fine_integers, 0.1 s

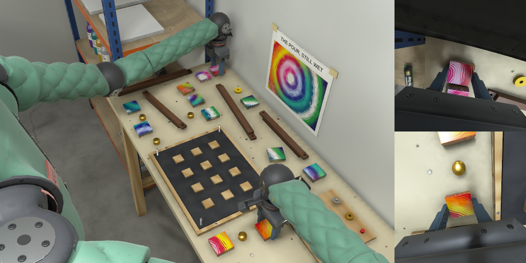R 644 -142 18, 0 0 -100, 5 100 0, 53. L 946 576 20, 0 0 -100, -7 -100 0, 53. Base. Camera 144 -590 1029, 37 61 -70, 85 -52 -1
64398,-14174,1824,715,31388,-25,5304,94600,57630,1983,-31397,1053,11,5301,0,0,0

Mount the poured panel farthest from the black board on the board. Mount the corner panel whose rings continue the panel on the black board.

64380,-14133,1990,721,31384,-7,4339,94567,57609,2138,-31404,1047,25,4329,-1,8,5
